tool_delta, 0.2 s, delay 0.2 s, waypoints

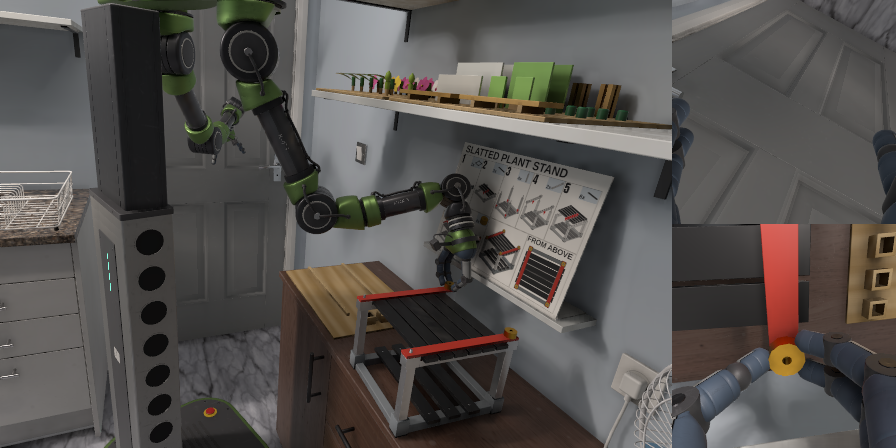R 332 463 979, -3 100 8, -40 -9 91, 17, tips 0 -17 144, 12 16 146, -12 17 145. L -469 360 1947, 1 88 48, -74 33 -59, 126, tips 0 75 145, 12 -74 147, -12 -74 147. Base. Camera 1471, 3 32 95, 100 -8 0

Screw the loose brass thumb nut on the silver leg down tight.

R500499499501494570501t500499500i500501500m500501500 L500500500500500500500 B500500500
